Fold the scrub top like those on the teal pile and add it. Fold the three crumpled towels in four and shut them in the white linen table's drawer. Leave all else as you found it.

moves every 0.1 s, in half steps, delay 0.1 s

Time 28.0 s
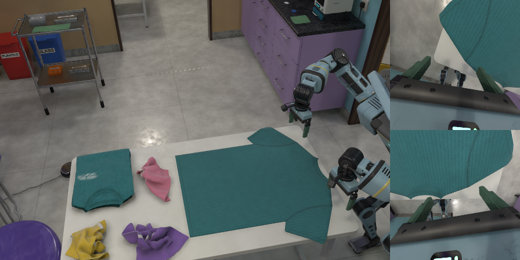C541 R614802598500600500462500593110e663743658 L634803494499600501463499593110e694772451

hold
R494490498500500504500 L498492500500502502500
R486472495497502508500 L492480499500504506500e508474501
R479448488497504516500 L488462499497506512500e512460503
R469430485494506522500 L484446499497508518500e512458505
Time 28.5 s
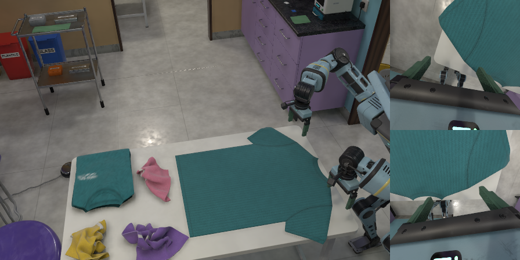C541 R612798598496600498463500593110e664742657 L633800493496600500465499593110e695770451

R463420483494506526500 L480438500496510520500
R461414483492506527500 L478434500496512522500
R461416483492506527500 L478436502496512522500
R461414483494506528500 L478436502496510520500
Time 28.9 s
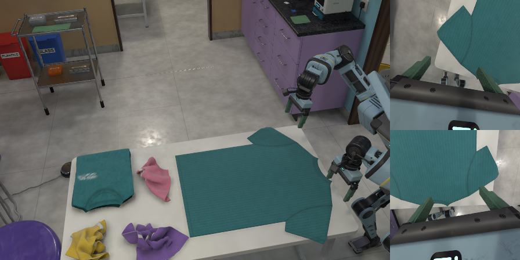C541 R605781594478597494467499595110e667738655 L629787493482598498472497596110e697762452

R463414483494506526500 L478434500496510520500
R463416481494506526500e499490484 L478438500496510520500
R461414483494506528500e495492484 L478436500496512522500
R461416483494506528500e493494483 L478436502496512522500
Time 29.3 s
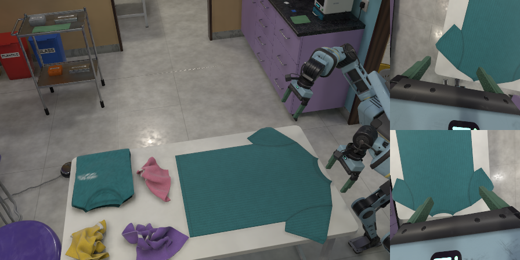C541 R598765590461592491471498596110e669733651 L625775493469595497479496598110e698757455

R463414483494506528500e494492479 L480434500496510522500
R463414483494506528500e494490475 L480434500496510520500
R463414483492506527500e490492473 L480436502496512520500
R463414485492506527500e492490471 L480436502496512522500
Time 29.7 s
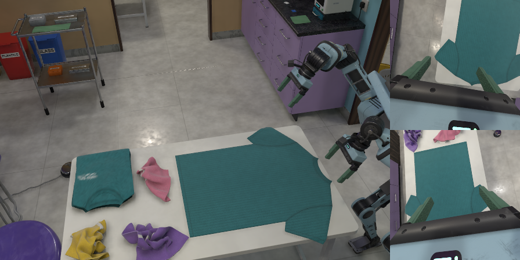C541 R589744586442580488477498597110e667731646 L620759494453588497489497599110e700751457

R463414485494506528500e490492469 L478434500496510522500
R463412483494506528500e489492465 L480434500498510520500
R467426485494506524500e491492465 L482442503499510518500
R475442488497504518500e484502473 L486456501497508514500
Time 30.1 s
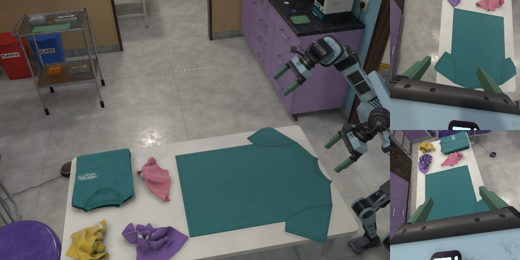C541 R581726583427567487482500598110e665730639 L616745494440580500498498600110e701747460

R485464493497502512500e481510484 L492474501497504510500
L496490502
L498498500
hold
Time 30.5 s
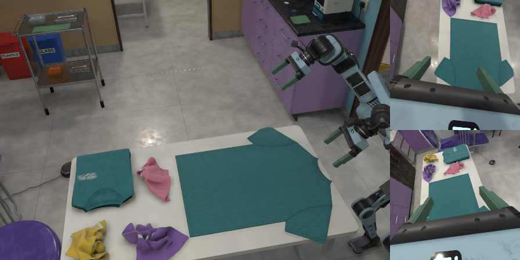C541 R578719581422562487483500599110e663730635 L614741494436577500501500600110e702745461

hold
R500500500
R500498502
R500494506502500504500
R497492510502502506500
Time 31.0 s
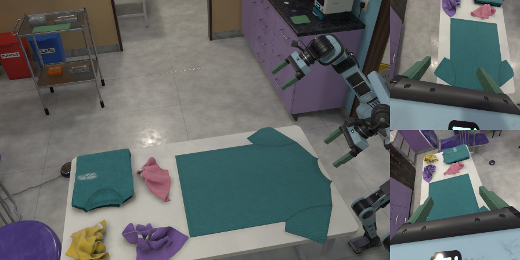C541 R578719581422561487483500599110e663730635 L614740494436576500500500600110e702745461

R497488514501502508500
R497484516503502510500
R496480522503502512500e517492515
R496478524503502514500e521490518
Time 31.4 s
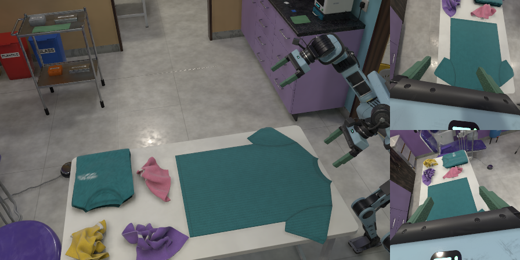C541 R577717584418557488484498599110e664730637 L614740494436576500500500600110e702745461

R498476528505504516500e521492518
R495474532507504517500e520494520
R495470536507502519500e522494522
R497468540506502521500e526494526
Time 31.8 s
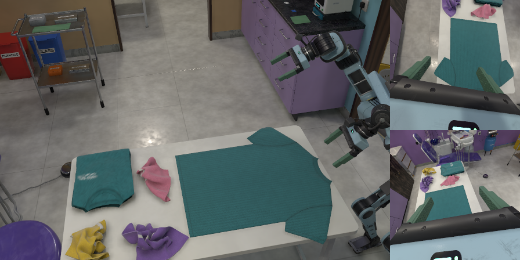C541 R576712590412547492487493599110e668728641 L614741494436577500500500600110e702745461

R500468544508502521500e528496528
R502468544508502523500e530496530
R502470546508502523500e531498533
R502472550510502523500e533500535
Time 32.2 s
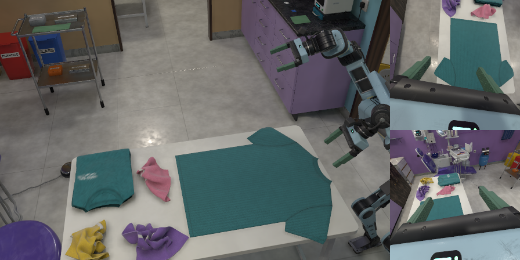C541 R576705599406533495490486599110e674728647 L614741494436576500500500600110e702745461

R504474552510500523500e535502537
R508476553512498523500e539504539
R510480551512498523500e539508539
R512488551512496521500e541510541
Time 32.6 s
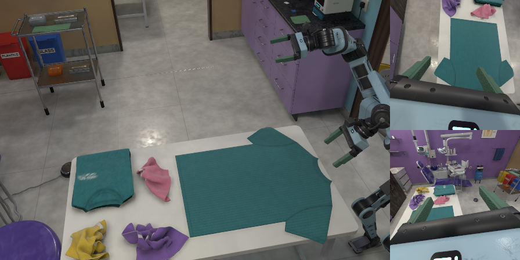C541 R577699610401517497493477597110e681728655 L614740494436576500500500600110e702745461

R512496549513494519500e541514543
R514502547513492519500e541518543
R515510543513490519500e541522543
R517518537513488517500e541526543
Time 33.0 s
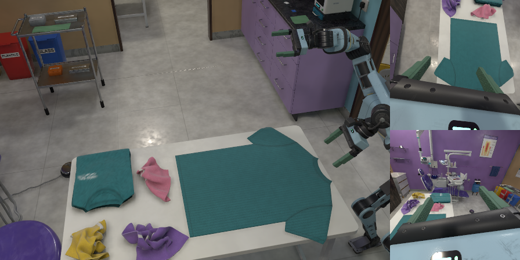C541 R579698620400501494494468594110e690731665 L614740494436576500500500600110e702745461

R520528532511484515500e539530543
R520538524511482513500e537534543
R521548516511480511500e535538543
R517574509506478504500e527546542
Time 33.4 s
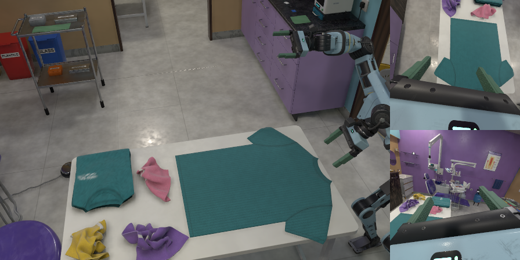C541 R582702626402491484489460591110e698737674 L614741494436576500500500600110e702745461

R499628510493478487500e508562547
R478686504481482464500e484578549
R475720486472484450500e466590543
R491712465458484444500e465594537
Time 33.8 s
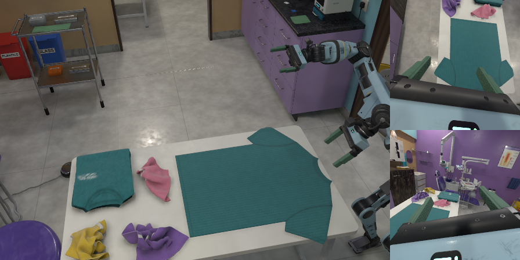C541 R583729629405497468471464589110e700751684 L615740494435576500500500600110e702745461

R514668453443490441500e468592529
R531618444439494441500e468584520
R534576447456494452500e469570510
R527534468490492475500e475558506
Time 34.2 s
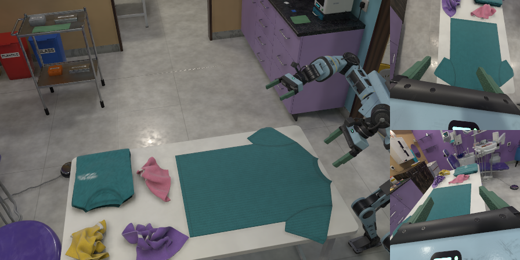C541 R585766620413522455457515589110e692771691 L614740494436576500500500600110e702745461

R519500491520488498500e478546502
R514484501533484511500e480538500
R514478499537480515500e480530498
R516478495539478517500e478526496
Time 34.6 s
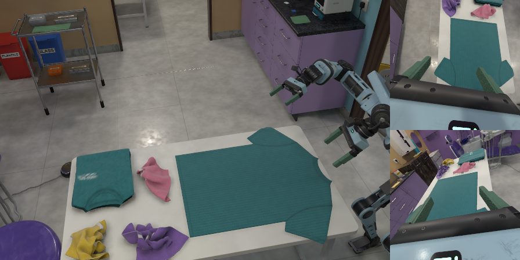C541 R590769616419531450451512586110e687781692 L614740494436576500500500600110e702745461

R521478490539478517500e474524494
R523474486541474517500e471520492
R526474482541472517500e469514489
R530474478541470519500
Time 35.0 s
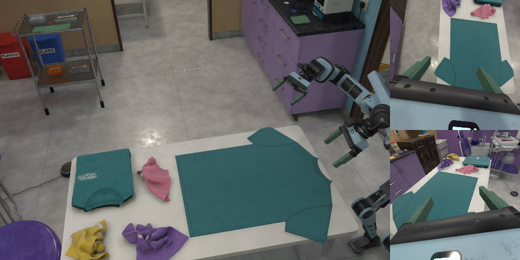C541 R594764614423534446439485578110e682786690 L614741494436577500500500600110e702745461

R532472478542468521500
R536470479542466523500e471500484
R538470477542466523500e475490486 Le500498500
R540472475542466525500e475488486
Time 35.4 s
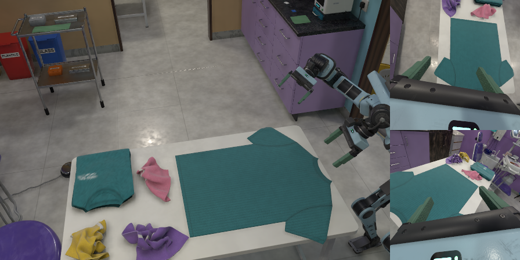C541 R602758610431541440428450549110e676787687 L614740494436577500500500600110e702745461

R544472471544464522500e468482477
R529496458526478496500e456476470
R506526450505502466500e453476466
R494542451494518455500e455482466
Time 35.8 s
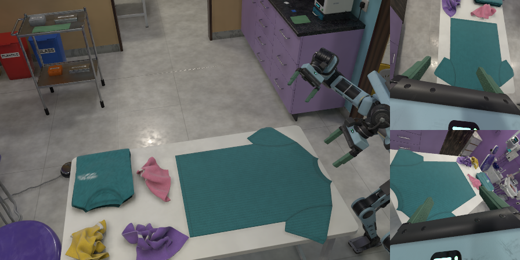C541 R610754603440550438427434518110e669784683 L615740494436576500500500600110e702745461

R491540457490524455500e459486467
R493540459491526457500e463484467
R497536464493528461500
R499534466495528463500
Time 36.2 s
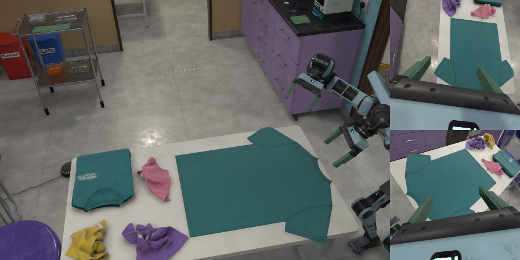C541 R609761595449564443414458530110e660780675 L614740494436577500500500600110e702745461

R499532468497528466500
R498530470500530470500e473482468
R500528474502530472500e476482470
R502526478502530476500e480482472
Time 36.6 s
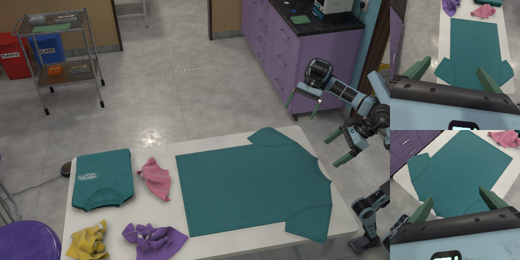C541 R608770587456577453416484552110e654777668 L614741494436577500500500600110e702745461

R502524478502528478500e482484474
R502522480502528480500e482484472
R503520482503528482500e484486475
R503518484503526484500e484486473
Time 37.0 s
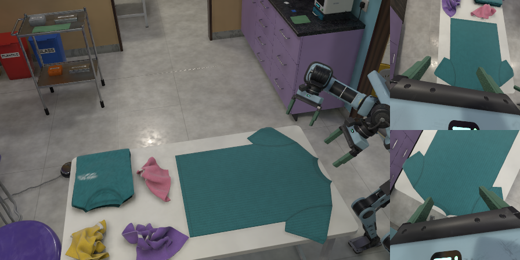C541 R609775582461584463427496569110e650773662 L614740494436576500500500600110e702745461

R503516486503524488500e488486477
R503514488505524490500
R503512490505522490500
R501512490503520492500
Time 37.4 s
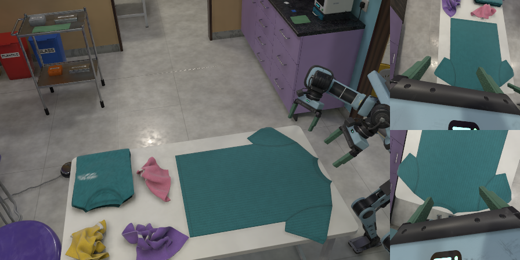C541 R610778579463589473442500581110e647771657 L614740494436576500500500600110e702745461

R501510492502518494500
R502508494504516494500
R502506494504516496500e497488488
R502506494502514496500
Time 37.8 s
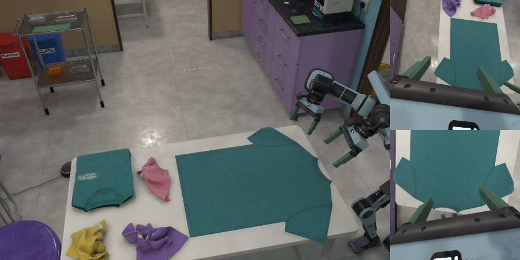C541 R610781578465592481454501589110e645769653 L614740494436576500500500600110e702745461

R502504496502510498500
R500504498502508498500
hold
R500500498500504498500
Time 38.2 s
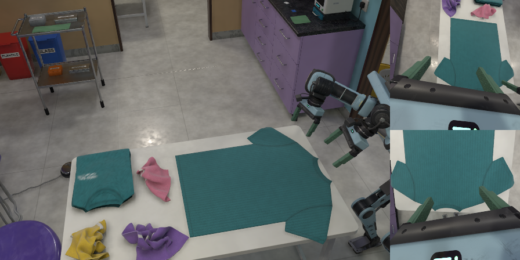C541 R610782577465592485461500592110e644767651 L614740494436577500500500600110e702745461

hold
R500500500500500500500
hold
hold
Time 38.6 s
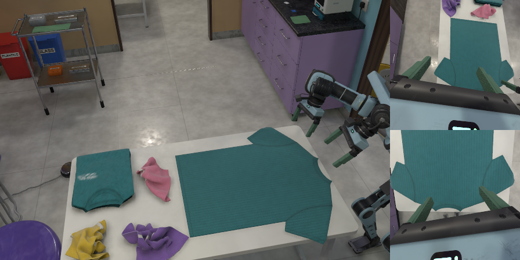C541 R610782576465593486463500593110e644767651 L614740494436576500500500600110e702745461

L511510489500498498500
L524522476500494494500
L537534463503490492500
L546544454503488490500
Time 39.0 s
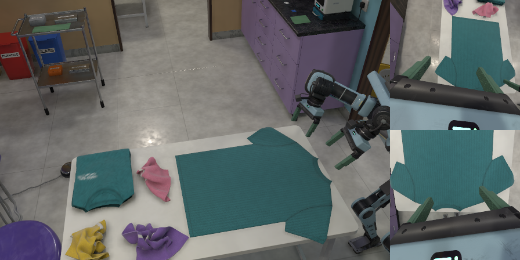C541 R610782577465593486463500593110e644767651 L617743492437578499498500600110e703746458

L552548448501488490500
L552548448501488488500
L552548448503488488500
L552548450503488488500
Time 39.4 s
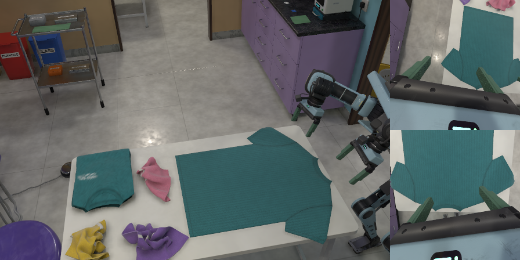C541 R610782576465593486463500593110e644767651 L628753481443582495489499599110e709751446

L552548450501488488500
L552546448501486488500
L552546448503486488500e542522455
L552548450503488490500
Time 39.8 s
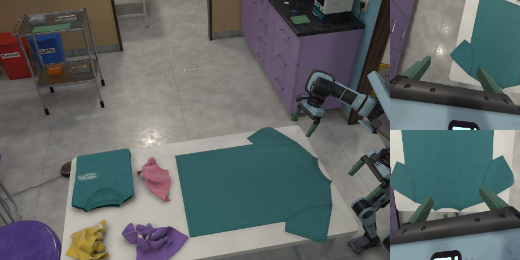C541 R610782577465593486463500593110e644767651 L639763471450586491480499598110e716757435

L552546450501488490500
L552548448501488488500
L552548450501488488500
L552546452503488488500
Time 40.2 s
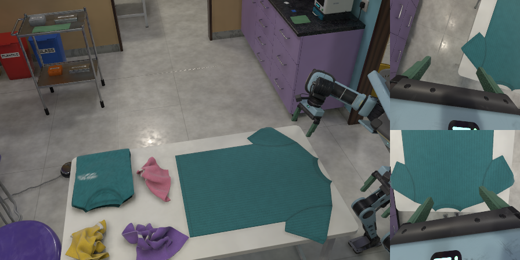C541 R610782577465593486463500593110e644767651 L650773460457590488471499596110e726763426

L541536459503490490500
L528526470500492494500
L515514485
L506506496500498498500
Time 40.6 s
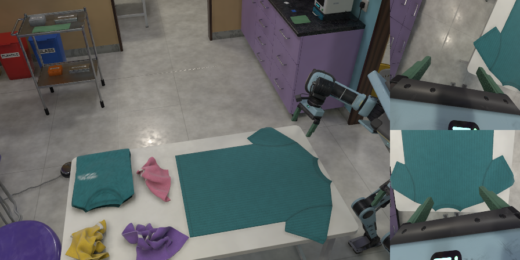C541 R610782576465593486463500593110e644767651 L660781452464592487464499593110e734768421

hold
hold
hold
B500499500
B499496500
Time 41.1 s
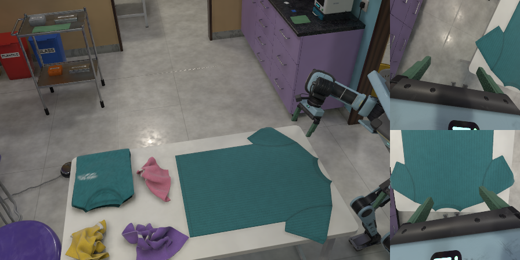C541 R610782577465593486463500593110e644767651 L660782451465593486463500593110e734769421

B499493500
B498491500
B498489500
B497486500
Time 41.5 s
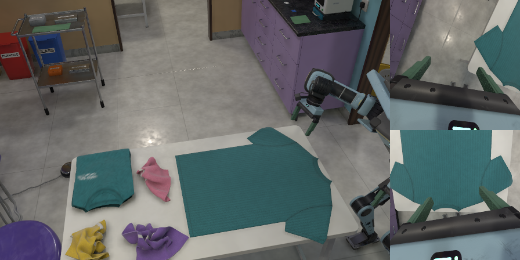C541 R610782579465593486463500593110e644767653 L660782454465593486463500593110e734769423

B497483500
B496480500
B496478500
B495476501
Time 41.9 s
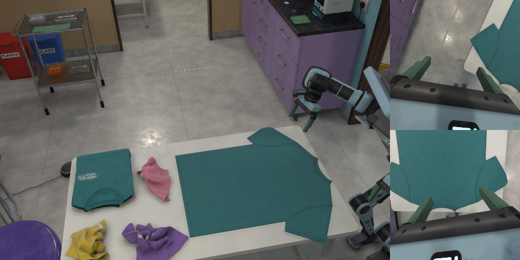C541 R608782586465593486463500593110e642767660 L658782461465593486463500593110e733769430

B495474501
B495472500
B495471500
B494469500
